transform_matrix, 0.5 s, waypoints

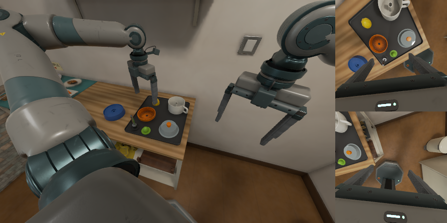R 445 29 289, -1 0 -100, 0 -100 0, 128. L 401 450 240, -1 0 -100, 0 -100 0, 128. Base. Camera 125 55 581, 54 48 -69, 66 -75 -1
right matrix: 1.000 -0.001 -0.008 0.445 -0.001 -1.000 0.000 0.029 -0.008 0.000 -1.000 0.289; gripper: 0.128
left matrix: 1.000 0.001 -0.009 0.401 0.001 -1.000 0.000 0.450 -0.009 0.000 -1.000 0.240; gripper: 0.128
base: 0.000 0.000 0.000

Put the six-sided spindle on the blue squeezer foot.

right matrix: 1.000 0.000 -0.003 0.442 0.000 -1.000 -0.002 0.030 -0.003 0.002 -1.000 0.291
left matrix: 1.000 0.001 -0.003 0.398 0.001 -1.000 -0.001 0.452 -0.003 0.001 -1.000 0.241
base: -0.003 0.001 0.000
